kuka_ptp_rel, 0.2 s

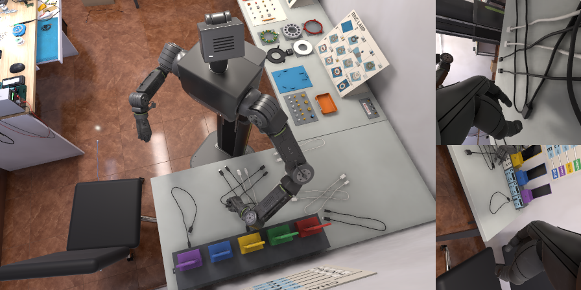R joints -32 31 13 138 49 -63 -60, 338 -253 968, 39 -18 -90, 43 90 0, 15, tips 13 20 104, 13 59 105, 5 36 62, -9 33 55, -18 33 50. L joints 3 52 -32 81 106 -71 -161, 345 274 819, 39 -45 -81, 75 66 0, 16, tips 13 -19 104, 13 -59 106, 5 -37 62, -8 -34 55, -18 -32 50. Torso joints 858. Base. Camera 532 347 2103, -30 -23 -93, -58 82 -1

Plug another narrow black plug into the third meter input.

R: GRIP(15.4)
L: PTP_REL {A1 -1.16, A2 0.84, A3 0.60, A4 -0.06, A5 0.77, A6 -0.06, A7 -1.20}
L: GRIP(11.1)
L: SET_thumb({thumb_x -1.1, thumb_y -4.9, thumb_z 0.0})
L: SET_index({index_x 0.1, index_y 6.2, index_z -1.0})
